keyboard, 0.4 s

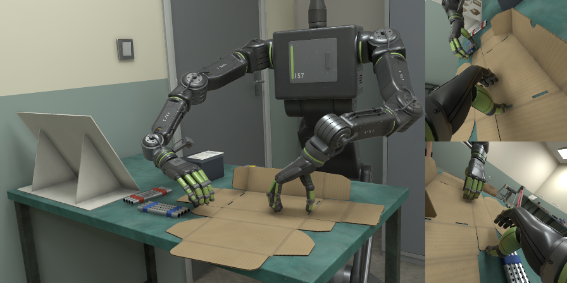R -51 368 1081, 36 90 -25, 50 -42 -76, 61, tips 14 8 125, 21 84 125, 4 84 125, -12 85 122, -28 87 109. L 182 381 1030, 2 100 -2, 91 -2 -40, 60, tips 15 -9 125, 21 -84 125, 4 -84 125, -12 -85 121, -27 -84 111. Base. Camera 399, -1 19 98, 100 6 0

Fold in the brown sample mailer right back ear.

R> d1 r12 k1 l3 x14 thumb 1 2 0 L> x3
